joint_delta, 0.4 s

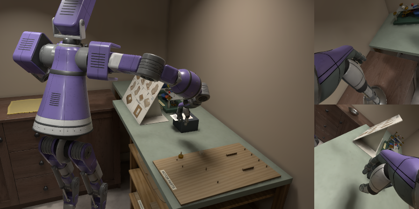R joints 87 129 -107 89 144 -64 -105, 88 -573 130, 1 0 -100, 77 64 0, 28, tips 15 26 125, 24 68 125, 6 68 125, -10 40 66. L joints 59 31 -26 116 34 -108 36, 495 175 246, 0 0 -100, -100 0 0, 96, tips 15 12 123, 21 -106 124, 4 -106 125, -13 -107 122. Torso joints 514. Base. Camera -1098 -694 725, 90 20 -39, 23 -97 4

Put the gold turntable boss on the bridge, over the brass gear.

R543583428393496383354501t500500500i500500500r500501500 L500500499499499500500500 B500500500
